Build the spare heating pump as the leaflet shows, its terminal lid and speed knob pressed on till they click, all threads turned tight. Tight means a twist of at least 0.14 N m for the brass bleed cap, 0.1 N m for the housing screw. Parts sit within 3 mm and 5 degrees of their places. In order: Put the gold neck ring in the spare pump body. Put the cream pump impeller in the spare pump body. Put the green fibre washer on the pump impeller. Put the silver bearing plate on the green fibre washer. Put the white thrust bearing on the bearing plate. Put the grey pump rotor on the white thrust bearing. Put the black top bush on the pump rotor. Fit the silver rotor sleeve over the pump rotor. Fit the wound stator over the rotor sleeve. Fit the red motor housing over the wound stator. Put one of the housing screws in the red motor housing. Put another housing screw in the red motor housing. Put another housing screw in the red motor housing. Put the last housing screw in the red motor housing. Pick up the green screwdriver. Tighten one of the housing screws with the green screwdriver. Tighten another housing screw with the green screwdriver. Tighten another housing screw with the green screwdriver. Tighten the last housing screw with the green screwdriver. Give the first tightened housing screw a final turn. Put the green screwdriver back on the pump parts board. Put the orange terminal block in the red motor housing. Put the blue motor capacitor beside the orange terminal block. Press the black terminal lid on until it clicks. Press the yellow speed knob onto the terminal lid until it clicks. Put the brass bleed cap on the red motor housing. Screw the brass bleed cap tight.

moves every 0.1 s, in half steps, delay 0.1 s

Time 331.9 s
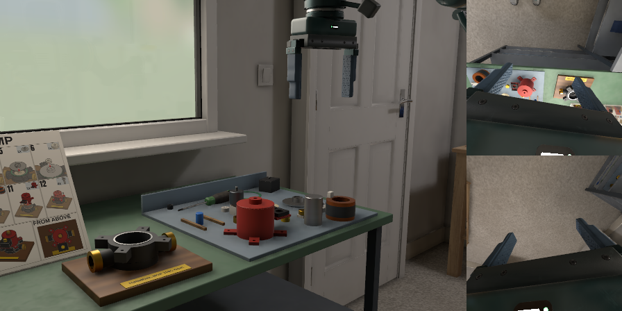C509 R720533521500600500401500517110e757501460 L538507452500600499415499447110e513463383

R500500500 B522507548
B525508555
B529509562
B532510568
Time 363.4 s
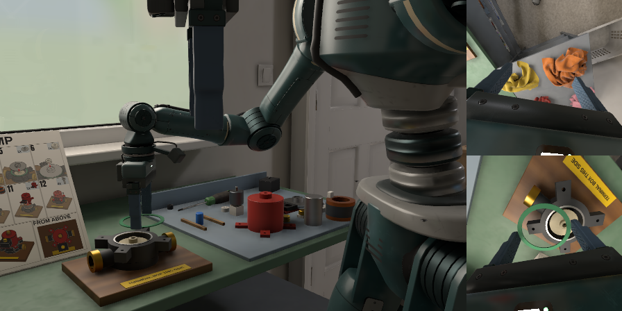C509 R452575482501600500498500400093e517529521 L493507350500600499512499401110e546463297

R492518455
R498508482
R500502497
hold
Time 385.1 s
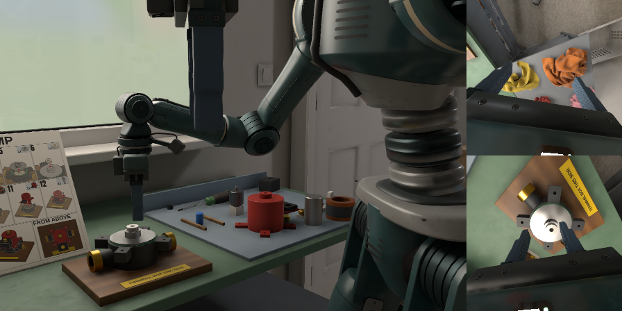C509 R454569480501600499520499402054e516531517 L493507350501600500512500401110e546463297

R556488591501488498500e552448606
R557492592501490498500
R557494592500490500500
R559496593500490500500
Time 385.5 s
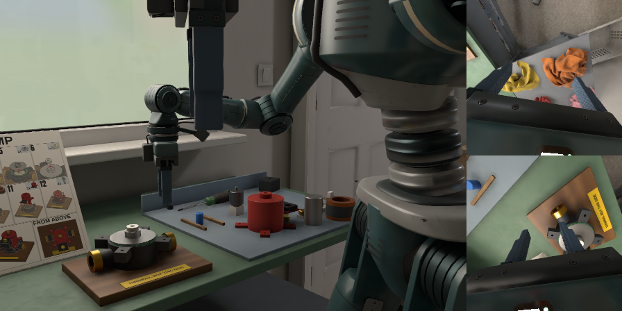C509 R465565498501600500527500404054e527521539 L493507350501600500512500401110e546463297

R559498593500490500500
R557500592500488500500e577430557
R557502592501488498500e578438543
R557504592501490498500e577446530
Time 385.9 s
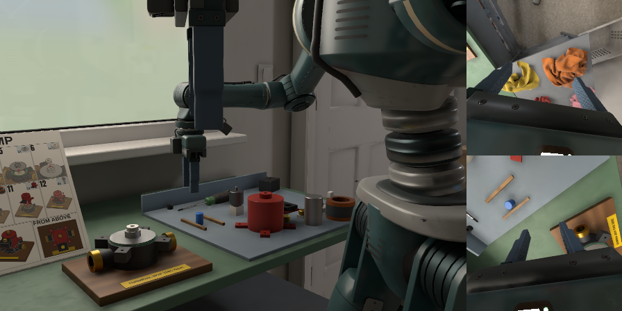C509 R478565518500600500534500406054e544507553 L493507350500600500512500401110e546463297

R555506588500490500500e578466514
R554508590500490500500
R559510593501490498500
R558510595503490500500
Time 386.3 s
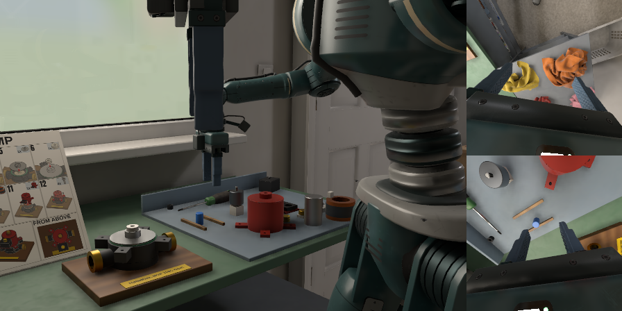C509 R489566537500600499542499409054e561499557 L493507350501600500512500401110e546463297

R556514591503490500500
R548518581501492498500e552522475
R540522565501494498500e536526477
R525518540501496498500
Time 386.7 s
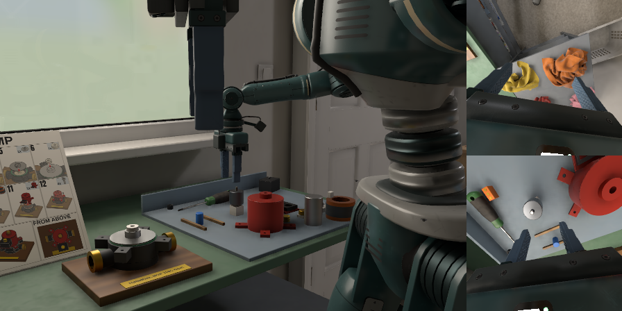C509 R501568556500600500548500412054e575501553 L493507350501600500512500401110e546463297

R513510516
R502502504
hold
hold
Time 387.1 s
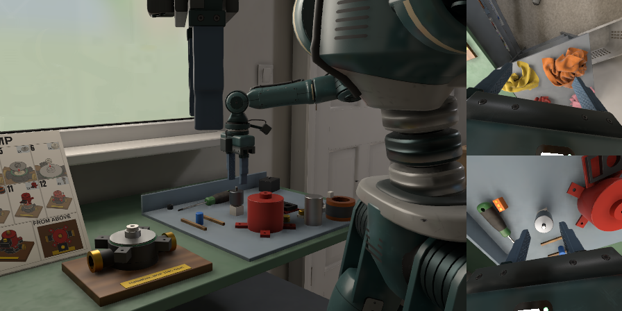C509 R505571561501600500550500413054e577503551 L493507350500600500512499401110e546463297

R500518500
R499536502
R497544500
R500544500
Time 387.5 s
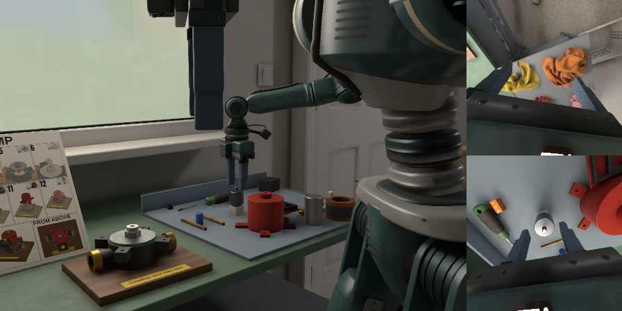C509 R504576562501600500549500413054e576504551 L493507350500600500512499401110e546463297

R500536500
R500526500
R500514500
hold
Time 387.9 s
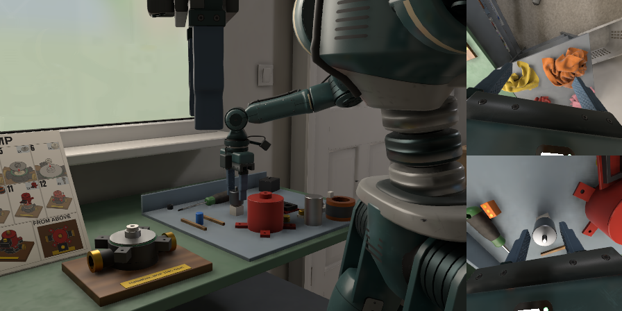C509 R504583562501600500549500413054e575506551 L493507350500600500512499401110e546463297

hold
hold
R500500500500500500481
hold
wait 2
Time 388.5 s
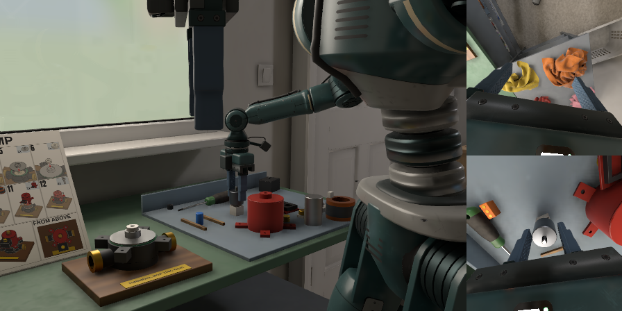C509 R504583562501600500549500413044e575506551 L493507350501600500512499401110e546463297

hold
hold
R500482500500500500495
R500450500
R489434485
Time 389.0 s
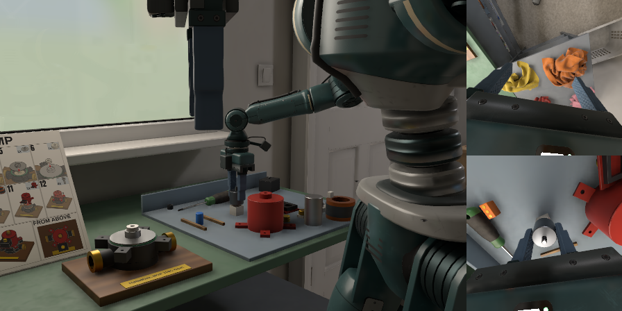C509 R505582562501600500549500413039e575506551 L493507350501600499512499401110e546463297

R472442456
R458458431
R449468417
R446474413
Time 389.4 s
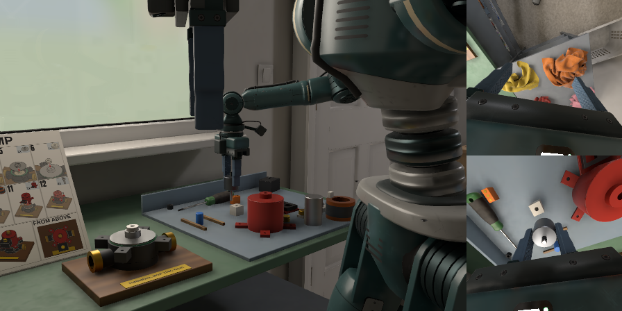C509 R499570554501600500549500413039e573504553 L493507350501600499512499401110e546463297

R446476413
R446480413
R445480412
R445482412
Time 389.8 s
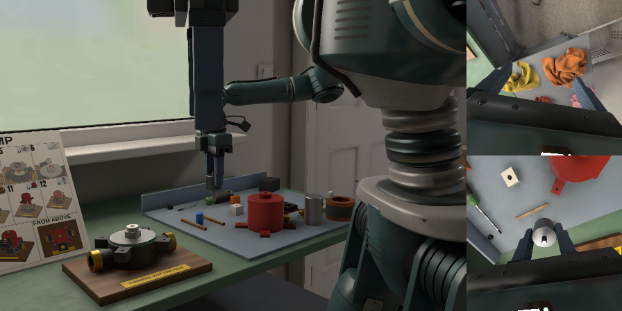C509 R488566535501600500550500413039e559503555 L493507350500600499512499401110e546463297

R445482412e420536478
R446484410
R444484409498500499500
R443484411
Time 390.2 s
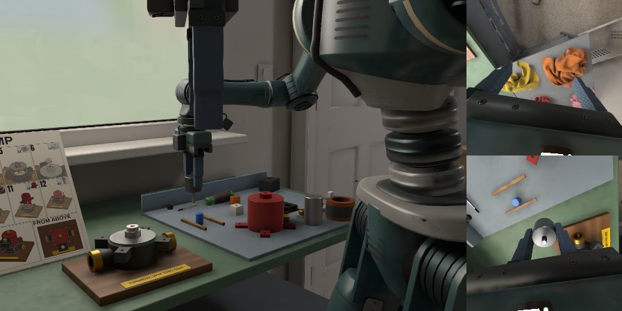C509 R476563516501600501550500413039e542510552 L493507350500600499512499401110e546463297

R443486411e418538442
R444488409e418520447
R444488409e415504450
R445490412e420506443
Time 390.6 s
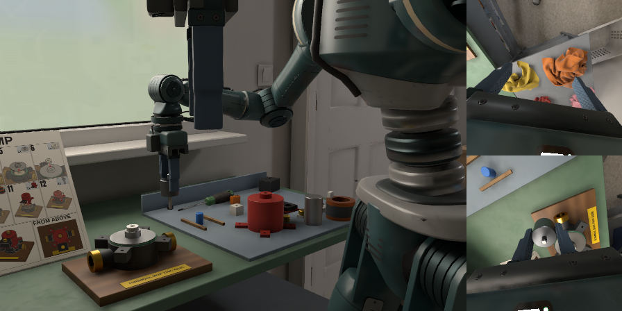C509 R465560497502600501550499413039e524518540 L493507350500600499512499401110e546463297

R447492416e427502441
R453498425497500500500e438496446
R461504441e454498455
R476508461e473502466
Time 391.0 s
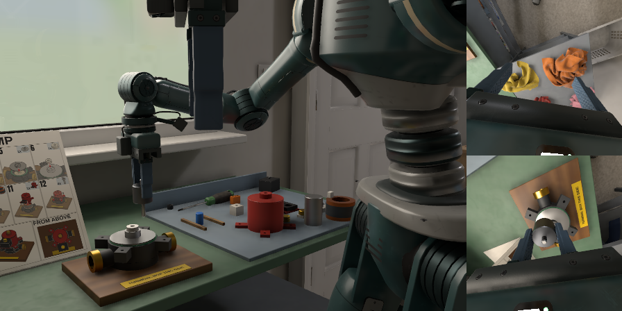C509 R453559480502600500550499413039e508518528 L493507350500600499512499401110e546463297

R491504481
R498498496
R500498500500500500500
hold
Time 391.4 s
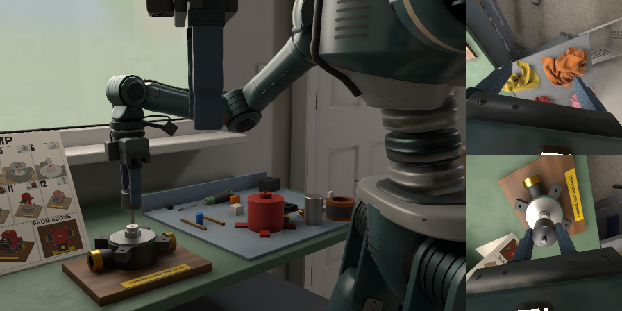C509 R450561474502600500550499413039e505519523 L493507350501600499512499401110e546463297

R500496500
R502498501
R502504501
R500508500
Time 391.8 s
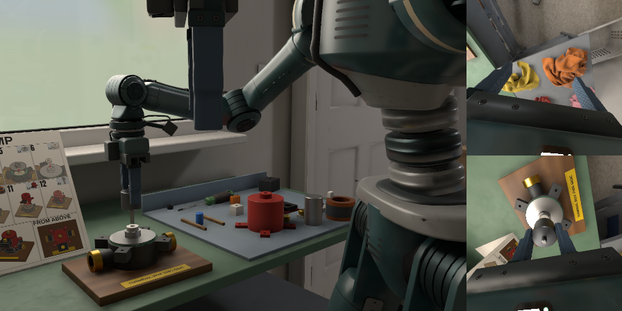C509 R450561474502600500550499413039e505518523 L493507350501600500512499401110e546463297

R500510500
R500508500
R500508500
R500508500
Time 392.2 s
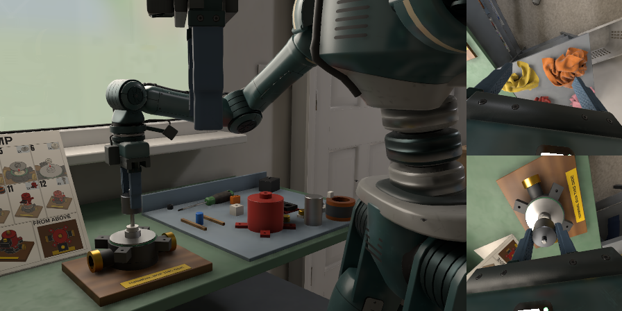C509 R450563474502600500550499413039e505519523 L493507350501600500512499401110e546463297

R500508500
R500508500
R500508500
R500510500
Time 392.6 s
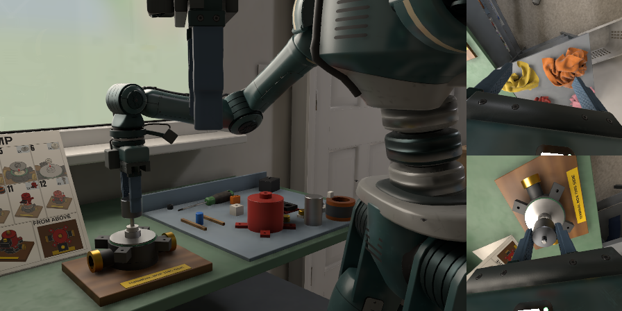C509 R450565474502600500550499413039e506520523 L493507350501600500512499401110e546463297

R500508500
R502508501
R500508500
R500508500
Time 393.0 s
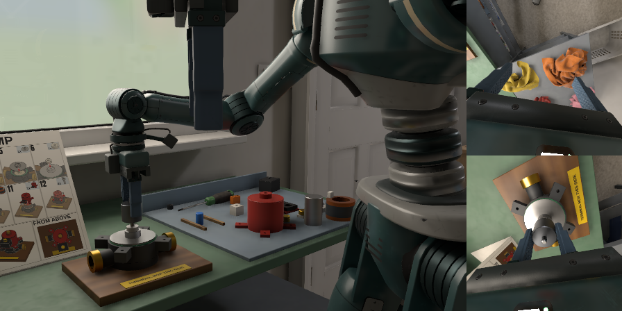C509 R450567474502600500550499413039e506520523 L493507350501600500512499401110e546463297

R500508500
R500508500
R501508498
R501506498
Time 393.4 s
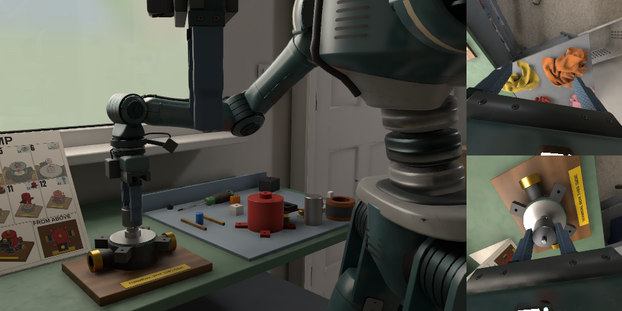C509 R450570474502600500550499413039e507521522 L493507350501600500512499401110e546463297

hold
hold
R500498500500500500500
hold
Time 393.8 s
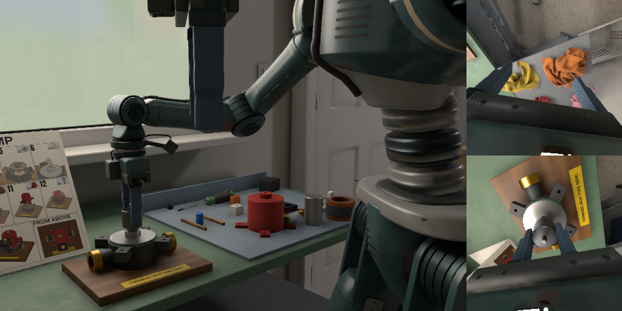C509 R450570474502600500550499413039e507521522 L493507350500600500512499401110e546463297

hold
hold
R500500500500500500510
R500500500500500500508
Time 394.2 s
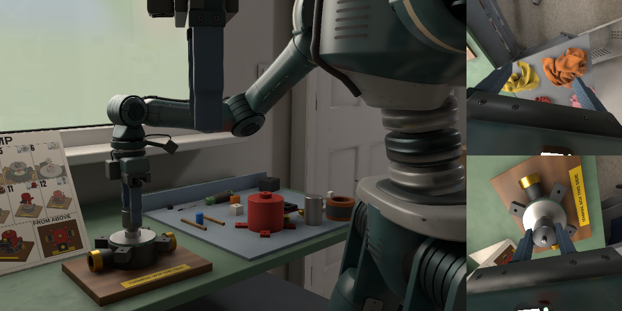C509 R450570474502600500550499413039e507521522 L493507350501600500512499401110e546463297

hold
hold
R500488500
R500458500
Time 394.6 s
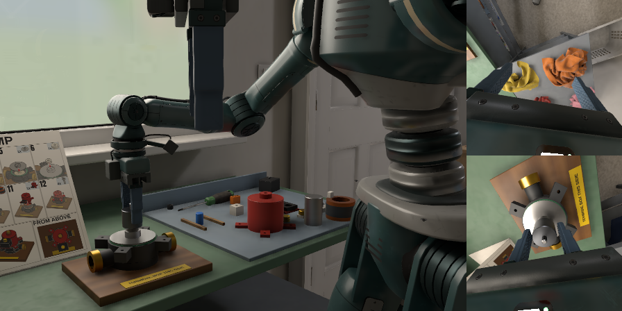C509 R450570474502600500550499413047e507521522 L493507350500600500512499401110e546463297

R502434511500506500500
R504434540500520500500
R505452570500532500500e513466554
R507476591498538499500e527462568
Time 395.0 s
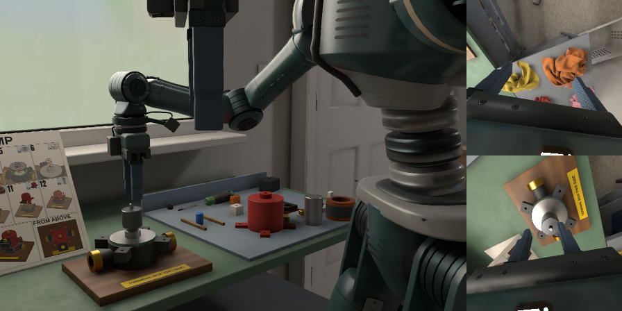C509 R451558480501600500541500409047e506518525 L493507350501600500512500401110e546463297

R506494602498540499500
R506506605500540500500
R506510605502540501500
R506516602500538500500
